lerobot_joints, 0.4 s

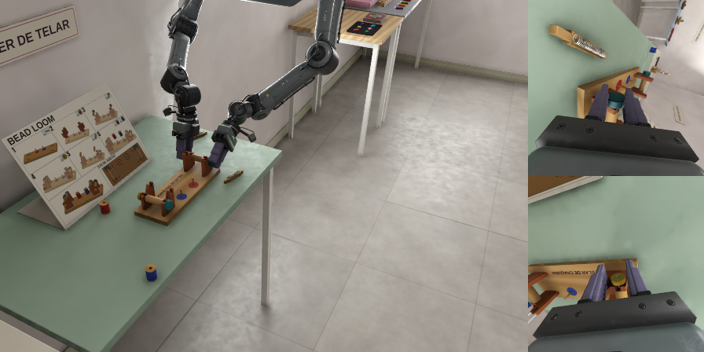R joints 43 2 -45 45 -43 -59 -12, 603 -54 59, 23 -1 -97, -97 -2 -23, 36. L joints 39 15 -96 64 34 -48 -19, 598 66 58, 87 2 -50, 50 0 87, 29. Torso joints 700. Base. Camera 1778 798 952, -75 -35 -57, -43 90 1
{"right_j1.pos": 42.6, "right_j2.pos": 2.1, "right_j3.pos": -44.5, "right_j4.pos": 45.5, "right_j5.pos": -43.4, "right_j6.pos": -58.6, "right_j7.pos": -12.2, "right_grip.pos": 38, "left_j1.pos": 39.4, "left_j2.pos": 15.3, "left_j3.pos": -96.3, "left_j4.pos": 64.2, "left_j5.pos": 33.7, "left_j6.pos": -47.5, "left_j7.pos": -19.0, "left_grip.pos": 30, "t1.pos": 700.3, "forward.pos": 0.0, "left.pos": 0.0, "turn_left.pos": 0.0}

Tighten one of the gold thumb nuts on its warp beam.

{"right_j1.pos": 38.7, "right_j2.pos": 16.0, "right_j3.pos": -73.5, "right_j4.pos": 68.5, "right_j5.pos": -7.6, "right_j6.pos": -52.4, "right_j7.pos": -10.9, "right_grip.pos": 38, "left_j1.pos": 39.4, "left_j2.pos": 15.3, "left_j3.pos": -96.3, "left_j4.pos": 64.1, "left_j5.pos": 33.8, "left_j6.pos": -47.4, "left_j7.pos": -18.9, "left_grip.pos": 21, "t1.pos": 700.5, "forward.pos": -0.2, "left.pos": 0.2, "turn_left.pos": 0.0}
